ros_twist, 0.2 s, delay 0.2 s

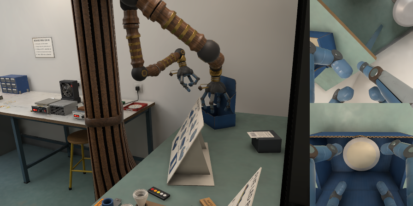R 590 86 101, 0 0 -100, 57 82 0, 113, tips 0 -66 179, 66 0 179, 0 66 179, -66 0 179. L 486 384 167, 16 -32 -93, -78 53 -32, 15, tips 0 0 179, 34 0 132, 0 -34 132, -34 0 132. Base. Camera 36 -1544 629, 9 96 -27, 99 -11 -5

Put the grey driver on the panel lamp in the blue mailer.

right_twist: {linear: {x: 0.000, y: 0.000, z: 0.000}, angular: {x: 0.00, y: 0.00, z: 0.00}}
right_gripper: {position: 0.113}
right_thumb: {thumb_x: 0.000, thumb_y: 0.000, thumb_z: 0.000}
right_index: {index_x: 0.000, index_y: 0.000, index_z: 0.000}
right_middle: {middle_x: 0.000, middle_y: 0.000, middle_z: 0.000}
right_ring: {ring_x: 0.000, ring_y: 0.000, ring_z: 0.000}
left_twist: {linear: {x: 0.000, y: 0.000, z: 0.000}, angular: {x: 0.00, y: 0.00, z: 0.00}}
left_gripper: {position: 0.043}
left_thumb: {thumb_x: 0.000, thumb_y: 0.158, thumb_z: 0.050}
left_index: {index_x: 0.062, index_y: 0.000, index_z: 0.127}
left_middle: {middle_x: -0.001, middle_y: -0.062, middle_z: 0.126}
left_ring: {ring_x: -0.059, ring_y: 0.000, ring_z: 0.125}
cmd_vel: {linear: {x: 0.000, y: 0.000}, angular: {z: 0.00}}
